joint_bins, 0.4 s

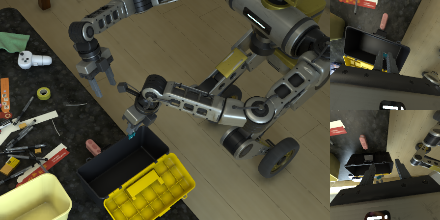R joints 70 30 -52 59 86 -100 101, 552 -187 221, -11 41 -90, -97 -26 0, 55. L joints 81 8 -79 63 74 -80 -27, 569 -16 204, 19 -18 -96, -97 -16 -17, 12. Torso joints 105. Camera 1110 669 1435, -43 -44 -79, -78 62 8

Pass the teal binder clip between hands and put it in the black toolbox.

140 131 119 131 112 120 130 128 124 109 103 84 111 124 100 1 128
